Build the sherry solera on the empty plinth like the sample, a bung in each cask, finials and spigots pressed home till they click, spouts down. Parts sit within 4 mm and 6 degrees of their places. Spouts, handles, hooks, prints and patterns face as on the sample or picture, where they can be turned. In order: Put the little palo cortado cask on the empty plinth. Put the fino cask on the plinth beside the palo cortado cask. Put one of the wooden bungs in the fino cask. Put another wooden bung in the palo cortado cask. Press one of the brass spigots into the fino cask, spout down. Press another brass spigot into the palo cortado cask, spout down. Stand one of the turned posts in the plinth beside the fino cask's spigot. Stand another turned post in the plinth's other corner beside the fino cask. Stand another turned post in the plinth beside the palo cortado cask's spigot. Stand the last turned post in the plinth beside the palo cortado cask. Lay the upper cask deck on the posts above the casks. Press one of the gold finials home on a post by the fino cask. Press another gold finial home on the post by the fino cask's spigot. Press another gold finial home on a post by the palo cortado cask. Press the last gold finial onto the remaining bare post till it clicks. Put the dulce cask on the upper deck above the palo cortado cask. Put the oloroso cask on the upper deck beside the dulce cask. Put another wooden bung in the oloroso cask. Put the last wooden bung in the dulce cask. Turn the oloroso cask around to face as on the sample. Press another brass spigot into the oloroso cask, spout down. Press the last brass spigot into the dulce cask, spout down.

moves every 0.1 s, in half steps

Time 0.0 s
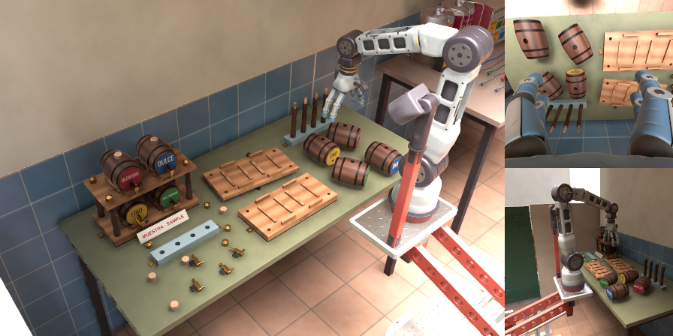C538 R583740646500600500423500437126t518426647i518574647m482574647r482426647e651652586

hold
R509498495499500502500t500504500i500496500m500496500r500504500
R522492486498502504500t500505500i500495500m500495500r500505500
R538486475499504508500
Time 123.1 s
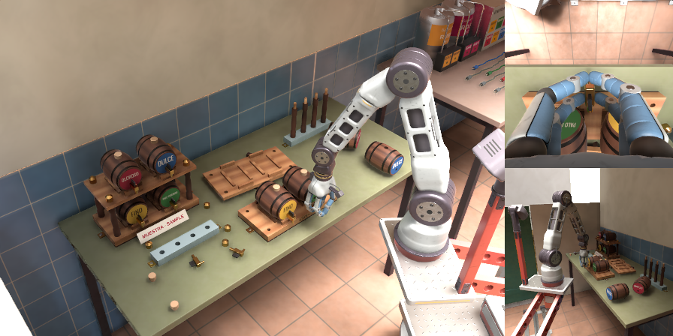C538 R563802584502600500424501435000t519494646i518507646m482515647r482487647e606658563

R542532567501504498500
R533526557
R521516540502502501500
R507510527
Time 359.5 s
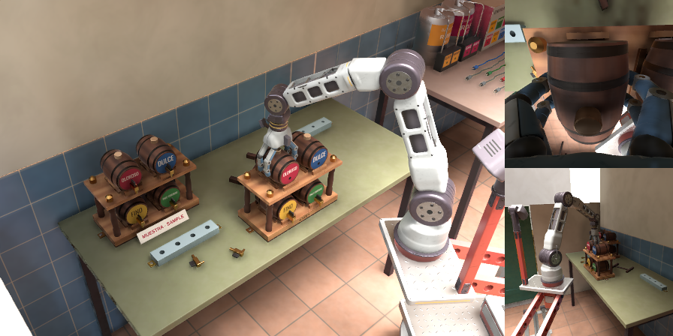C538 R524763597501600501576498564095t519444647i518555647m482555647r482444647e602660564

R500508500
hold
R500500500
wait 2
R500502500t500513500i500478500m500478500r500523500
Rt500499500i500500501m500500501r500500501
Ri500501500m500501500r500499500
hold
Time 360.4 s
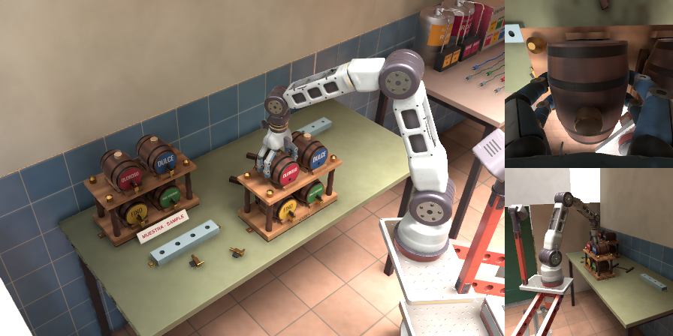C538 R524764597501600501576498564099t519442647i518558647m482558647r482442647e602660564

Rt500500501i500500499m500500499r500499500
Rt500499500i500501500m500501500
R500500500t500495500i500504501m500504501r500496501
Rt500492499i500509500m500509500r500493500
Ri500506500m500506500
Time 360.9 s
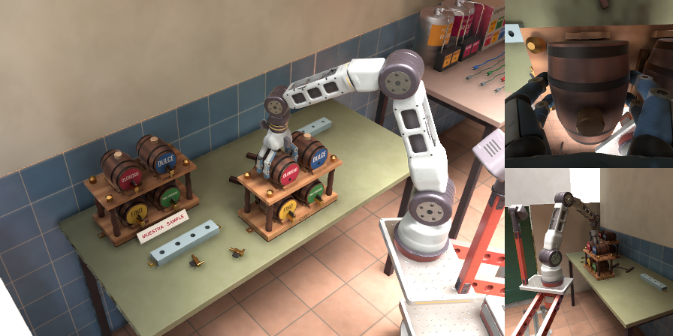C538 R524764597501600501576498564109t519437647i518563647m482562647r482438647e601660564

Rt500497500
Rr500499500
Rt500501500
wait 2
R500488500
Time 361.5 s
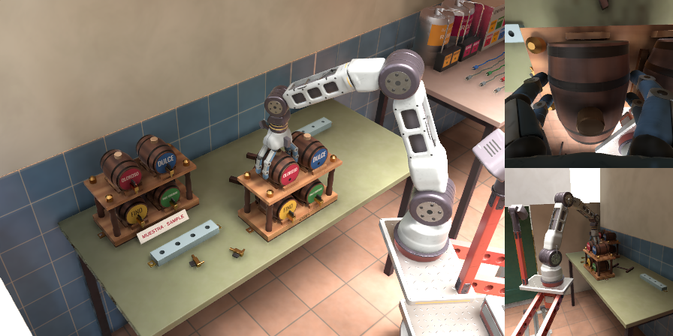C538 R524764597501600501576498564114t519435647i518565647m482565647r482435647e601660564

R500474500
R500460500
R500454500
R500454500
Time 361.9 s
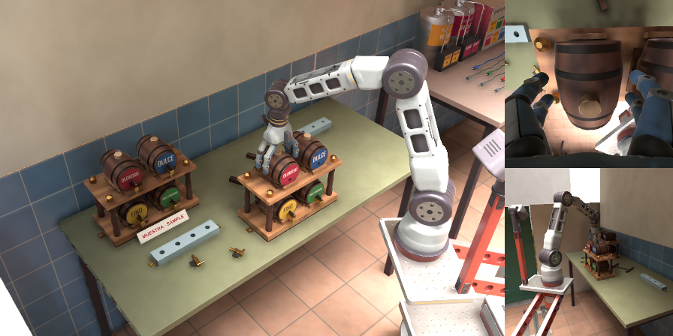C538 R524757597501600501576498564114t519435647i518565647m482565647r482435647e604659563

R497458501
R498474499
R500490500
hold
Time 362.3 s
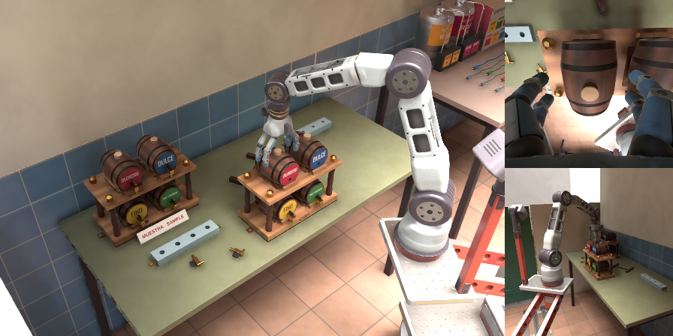C538 R524751597501600501576498564114t519435647i518565647m482565647r482435647e605658563

hold
R500500500
R498496499t500501500i500499500m500499500r500501500
R495474496500492500500t500505500i500496500m500495500r500505500
R492452490500484500500t500508500i500492500m500492500r500508500
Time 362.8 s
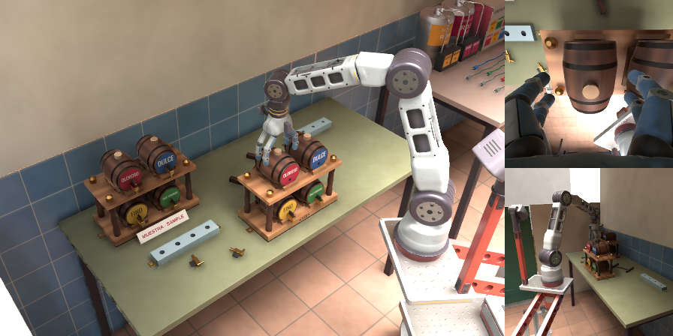C538 R523748596501600501574498567108t519438647i518563647m482562647r482438647e606658562

R483440475500478500500t500510500i500490500m500490500r500510500
R472444461500474500500t500508500i500489500m500490500r500510500
R459454444500468500500t500506500i500489500m500489500r500511500
R452468432498464499500t500504500i500489500m500489500r500511500
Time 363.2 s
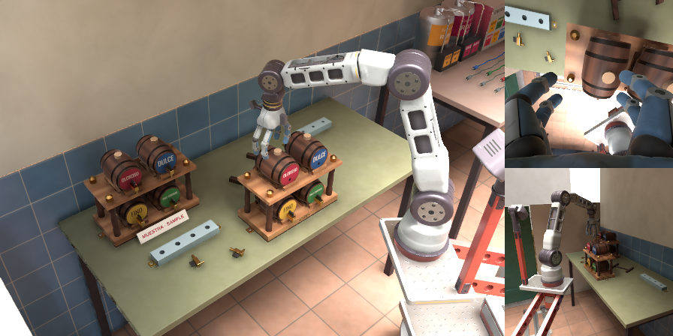C538 R517738588501600502560498580085t519448647i518550647m482550647r482451647e605658560

R448484426498462499500t500505500i500489500m500489500r500511500
R447496428498460499500t500507500i500496500m500495500r500505500
R450508431500460500500t500508500i500496500m500495500r500505500
R453518435500460500500t500497500m500498500r500502500
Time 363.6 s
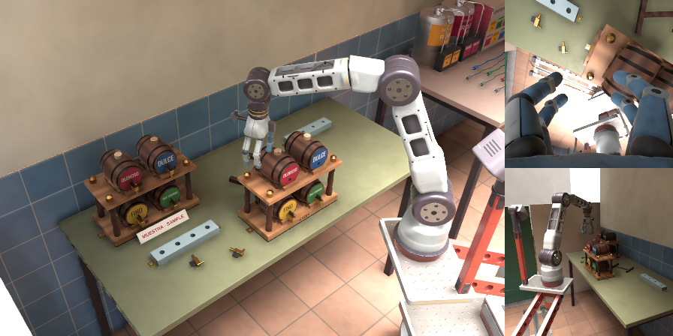C538 R507737573501600502536498593070t519456647i518542647m482541647r482459647e598660557

R457530439499460502500t500504500i500486498m500486498r500514498
R459540444497460501500t500501500i500499500m500499500r500501500
R467550452498460499500t500504500i500501500
R472560461498460499500t500503499i500501500m500501500r500499500
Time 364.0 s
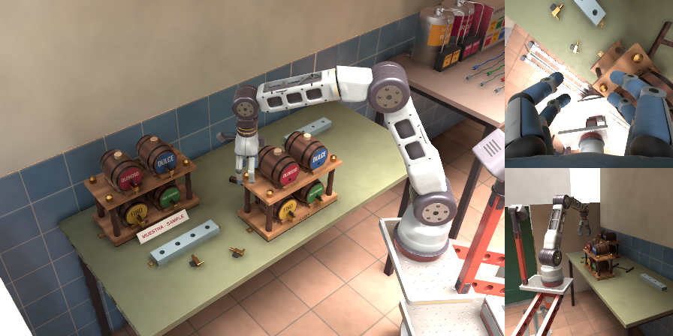C538 R499746563501600501508499600065t519457647i518538647m482538647r482462647e591664554

R478566470500460500500t500503500i500502500m500503500r500497500
R482570476499460502500m500502500r500498500
R487570481499460502500
R490572484497460501500
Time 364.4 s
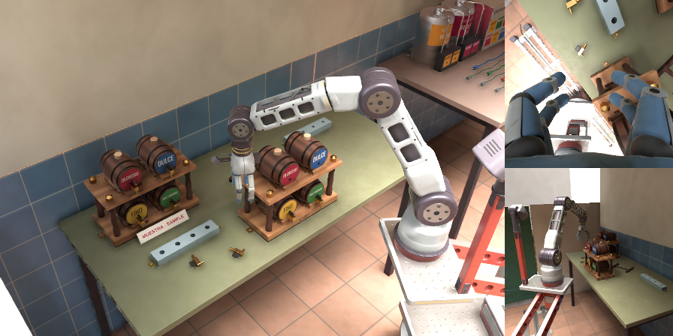C538 R496760558501600501480499598064t519460647i518539647m482540647r482460647e585667552

R490574484500460500500
R489576486500460500500
R490576484500460500500
R489580486500460500500
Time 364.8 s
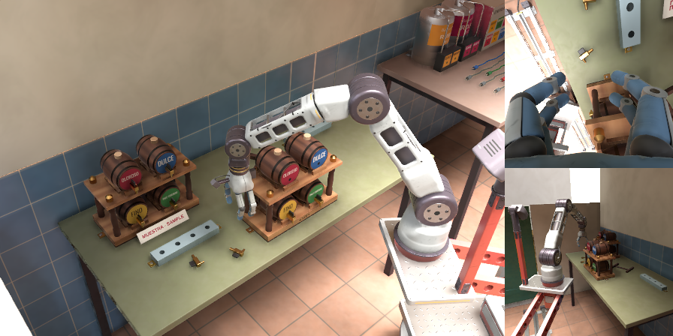C538 R493775555501600501453500588064t519460647i518539647m482540647r482460647e578671551

R490582484499460502500
R489584486499460502500
R490586484500462500500
R488590483500462500500
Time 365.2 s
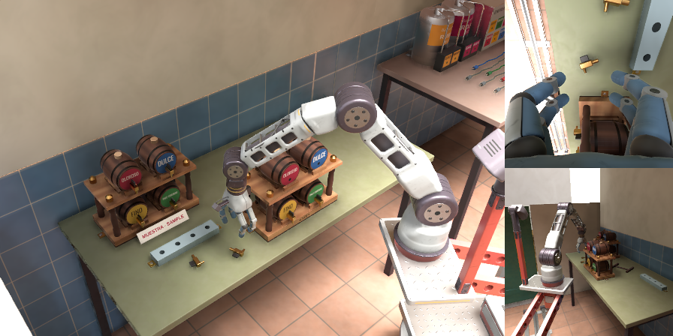C538 R491792552501600501431500572064t519460647i518539647m482540647r482460647e570677550

R488588483498464499500
R490586484497466501500
R489576486499472502500
R492564488499478502500
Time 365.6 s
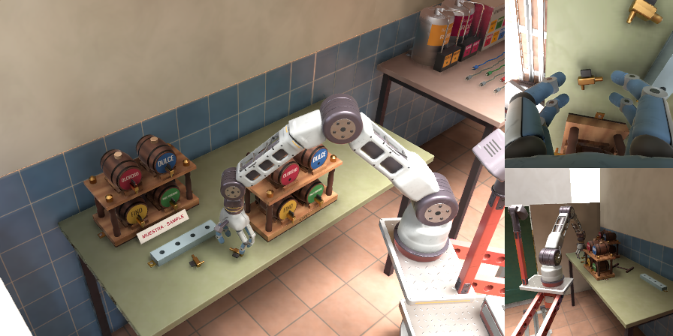C538 R489809549501600500417500555064t519460647i518539647m482540647r482460647e562686549

R493548490500484500500
R496536494500490500500
R497518497
hold
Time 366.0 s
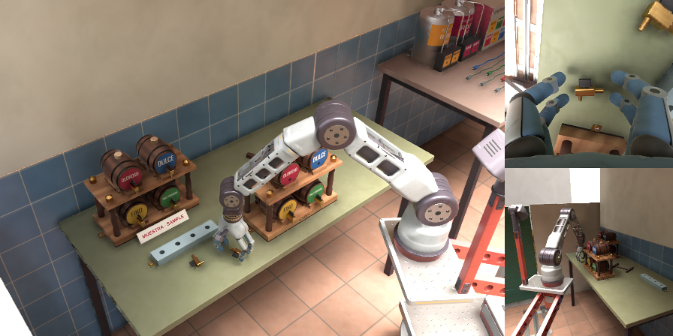C538 R488815548501600500413501550064t519460647i518539647m482540647r482460647e558690548

hold
hold
R498504499
R498510499
R500518500
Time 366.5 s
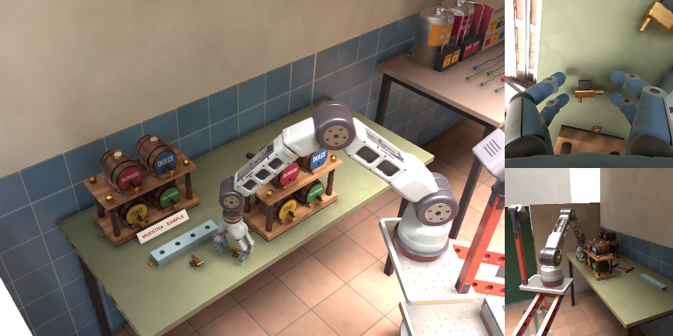C538 R488816548501600500413501550064t519460647i518539647m482540647r482460647e558691548

R500520500
R500520500
R500516500
R500510500
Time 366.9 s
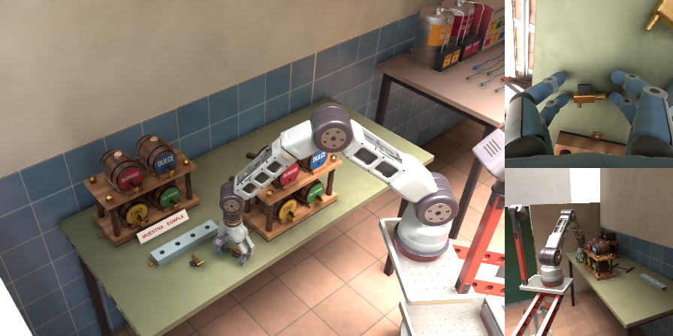C538 R488820548501600500413501550064t519460647i518539647m482540647r482460647e556692548

R500506500
hold
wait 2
Rt500503500i500496500m500497500r500503500
Rt500507500i500493500m500493500r500507500
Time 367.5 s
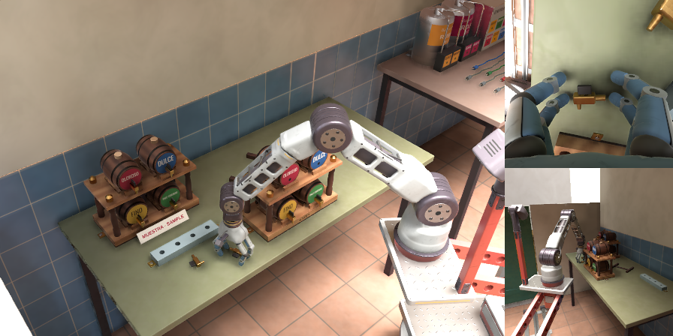C538 R488820548501600500413501550060t519461647i518538647m482539647r482461647e556693548

Rt500510500i500490500m500490500r500510500
Rt500505500i500495500m500495500r500505500
Rt500505500i500495500m500495500r500505500
Rt500502499i500497499m500496499r500504499
